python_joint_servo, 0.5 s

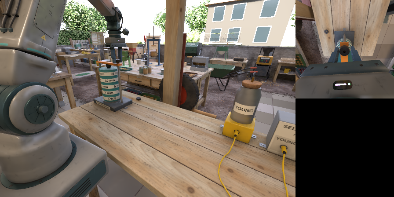R joints -16 26 3 84 -1 71 -67, 573 167 296, -1 -1 -100, -100 6 1, 38. Torso joints 582. Base. Camera -32 -388 408, 79 47 -40, 50 -86 -1
arm.servo_j([-0.284, 0.447, 0.048, 1.458, -0.026, 1.246, -1.178])
arm.gripper.move(0.038)
torso.move(0.582)
base.move(0.000, 0.000, 0.000)

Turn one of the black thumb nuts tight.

arm.servo_j([-0.131, 0.456, 0.264, 1.461, -0.127, 1.246, -2.151])
